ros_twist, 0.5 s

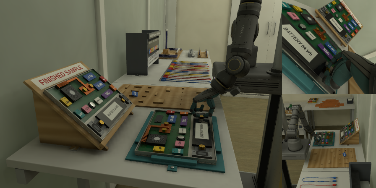R 228 346 786, 0 0 -100, 100 0 0, 5, tips 14 27 91, 16 50 93, 6 38 58. Base. Camera 254 1166 1124, 22 -93 -30, -97 -23 -1

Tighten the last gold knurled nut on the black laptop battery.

twist: {linear: {x: 0.000, y: 0.000, z: 0.000}, angular: {x: 0.00, y: 0.00, z: 0.00}}
gripper: {position: 0.011}
thumb: {thumb_x: -0.007, thumb_y: -0.024, thumb_z: 0.006}
index: {index_x: -0.005, index_y: 0.027, index_z: 0.009}
middle: {middle_x: 0.000, middle_y: 0.000, middle_z: 0.000}
cmd_vel: {linear: {x: 0.000, y: 0.000}, angular: {z: 0.000}}
